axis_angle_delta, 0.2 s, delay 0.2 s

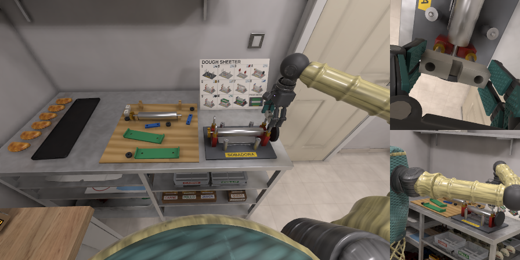R 526 -527 1032, 0 0 -100, 95 -30 0, 83. Base. Head -19 45. Camera 127 -27 1498, 66 -23 -71, -32 -95 0

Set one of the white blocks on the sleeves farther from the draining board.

position: 0.0 0.0 -1.0; rotation: 0.38 -0.83 -0.42 0.1; gripper: 7.4
base: 0.0 0.0 0.0
